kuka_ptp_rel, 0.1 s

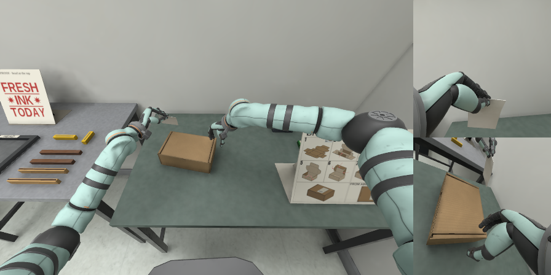R joints 85 46 -82 88 89 -55 46, 566 -66 143, -8 -1 -100, 81 58 -7, 47, tips 12 9 104, 18 69 106, 4 69 106. L joints 32 28 -13 98 41 -30 54, 630 143 231, 53 -71 -47, -80 -23 -56, 0, tips 12 -35 103, 18 -39 105, 3 -45 104. Torso joints 267. Base. Head -2 39. Camera 132 -3 597, 71 -3 -71, -4 -100 0

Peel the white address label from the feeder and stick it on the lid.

R: PTP_REL {A1 0.20, A2 -1.56, A3 -0.08, A4 -2.55, A5 1.62, A6 -0.92, A7 -2.75}
R: GRIP(47.5)
L: PTP_REL {A1 -0.25, A2 -2.19, A3 -1.08, A4 -0.04, A5 -0.41, A6 -0.35, A7 0.46}
L: GRIP(0.4)
L: SET_thumb({thumb_x -1.0, thumb_y 1.5, thumb_z 1.5})
L: SET_index({index_x 0.0, index_y -1.0, index_z 0.5})
L: SET_middle({middle_x -0.1, middle_y -1.0, middle_z 0.5})
